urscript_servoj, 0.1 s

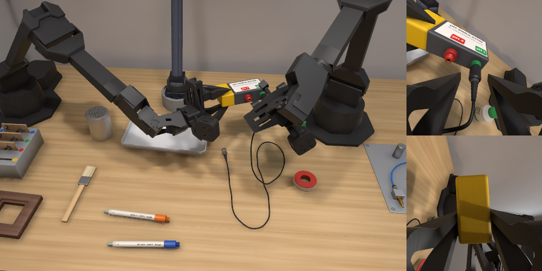R joints 64 44 76 103 68 -44, 161 148 148, -62 79 0, -15 -11 98, 32. L joints 34 8 112 36 107 68, 187 245 160, -84 -10 -53, -38 81 44, 36. Camera 870 134 662, -74 -5 -67, -7 100 1
servoj([1.1102, 0.7742, 1.3288, 1.8035, 1.1889, -0.7609]) # right
rq_move(131) # right
servoj([0.5981, 0.1427, 1.9479, 0.6271, 1.8697, 1.1912]) # left
rq_move(116) # left

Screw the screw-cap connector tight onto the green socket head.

rq_move(170) # right
servoj([0.5585, 0.2073, 1.9618, 0.7021, 1.9340, 1.3811]) # left
